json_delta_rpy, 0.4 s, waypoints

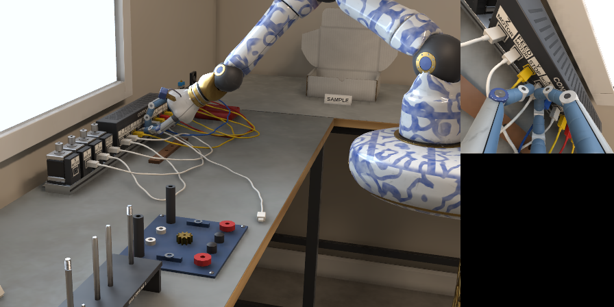R 751 -71 59, 82 2 -57, 26 -90 35, 5, tips 0 -14 146, 2 1 141, -11 10 145. Base. Camera 111 1491 527, 25 -92 -31, -96 -27 2

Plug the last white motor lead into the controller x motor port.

{"arm": {"position": {"x": 4.4, "y": -0.9, "z": -4.0}, "rotation": {"roll": 4.1, "pitch": 0.1, "yaw": 0.0}, "grip": 0.00, "thumb": {"thumb_x": 0.0, "thumb_y": 11.4, "thumb_z": -5.8}, "index": {"index_x": -4.3, "index_y": -2.9, "index_z": -3.1}, "middle": {"middle_x": 13.7, "middle_y": -12.1, "middle_z": -8.8}}}
